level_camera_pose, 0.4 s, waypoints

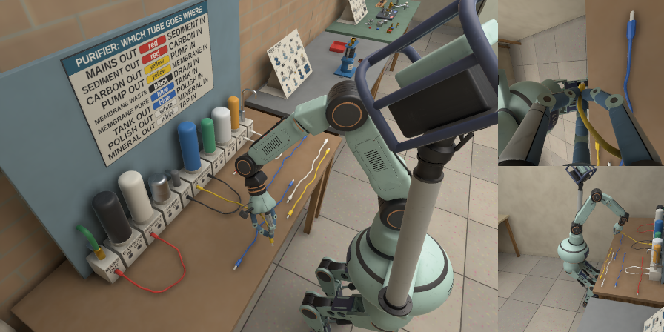R 73 871 608, 27 85 -45, -32 52 79, 2, tips 0 -10 147, 6 6 146, -6 5 146. Base. Camera 1766, 0 68 73, 100 0 0
R518718402527585455468552579002t500500500i500500500m500500500 B500500500

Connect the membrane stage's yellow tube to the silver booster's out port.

R507709401482594471508530595013t500529479i493483493m508481490
